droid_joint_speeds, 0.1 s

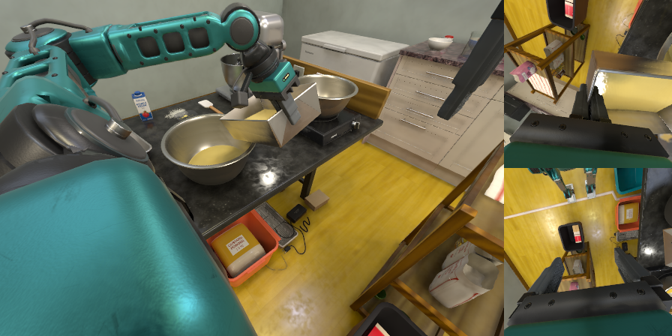R joints 128 8 -89 87 -53 97 -98, 345 40 460, 0 0 -100, 0 100 0, 94. L joints 34 91 -25 120 95 -64 33, 429 350 303, 47 -26 -84, 1 96 -29, 8. Torso joints 265. Camera 92 66 545, 45 58 -68, 79 -62 0

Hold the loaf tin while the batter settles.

[0.00, 0.00, 0.00, -0.01, 0.00, 0.00, -0.01, 0.00, 0.01, -0.02, 0.00, -0.01, -0.01, -0.02, 0.00, 1.00, 0.000]
